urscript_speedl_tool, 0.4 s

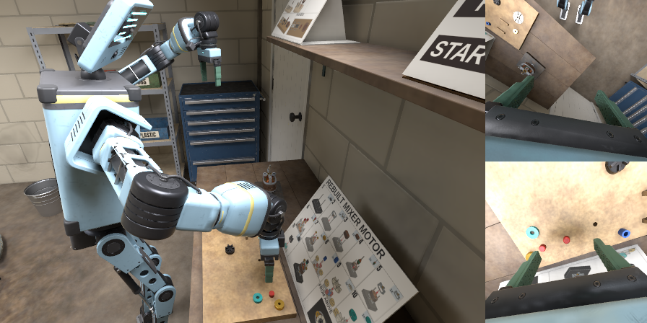R 57 640 548, 0 100 0, -1 0 100, 95. L -133 230 1106, 0 100 0, -54 0 84, 110. Base. Camera 1547, -1 48 88, 100 2 0

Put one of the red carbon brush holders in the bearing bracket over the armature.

speedl(in_tool([-0.002, 0.000, 0.023, 0.02, -0.02, 0.00]), a=5) # right
rq_move(128) # right
speedl(in_tool([0.000, 0.000, 0.000, 0.00, 0.00, 0.00]), a=5) # left
rq_move(0) # left
set_base([0.000, 0.000, 0.000])
